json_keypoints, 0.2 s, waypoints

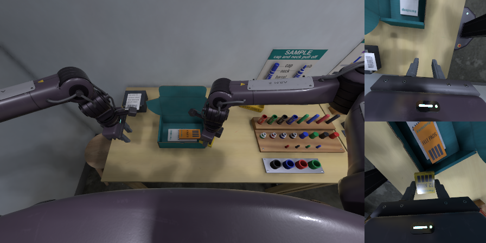R 411 -112 913, 0 -1 -100, 90 -44 0, 49. L 400 225 971, 0 -16 -99, -100 -1 0, 34. Base. Head 0 58. Camera 125 1 1525, 53 0 -85, 0 -100 0
{"right": {"points": [410.9, -111.7, 1033.1, 380.1, -97.2, 913.0, 441.7, -127.4, 913.2]}, "left": {"points": [400.0, 243.6, 1089.9, 372.8, 224.4, 971.4, 427.3, 224.7, 971.4]}, "base": [0.0, 0.0, 0.000], "head": [0.001, 1.013]}

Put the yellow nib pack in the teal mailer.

{"right": {"points": [427.0, -70.9, 1035.1, 396.3, -60.9, 915.0, 458.9, -80.2, 915.2]}, "left": {"points": [400.2, 243.8, 1090.2, 373.0, 224.6, 971.7, 427.4, 224.9, 971.7]}, "base": [0.1, 0.0, 0.000]}
